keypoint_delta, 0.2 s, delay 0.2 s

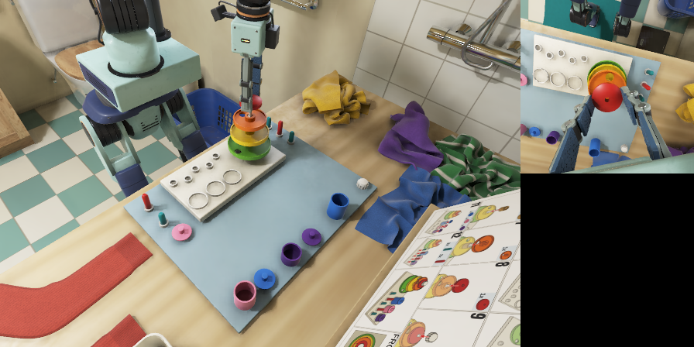R -2 426 636, 0 100 1, 27 -1 96, 51. Base. Camera 634, 3 74 68, 100 -4 0

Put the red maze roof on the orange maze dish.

R500518500502501509497501491 B500500500
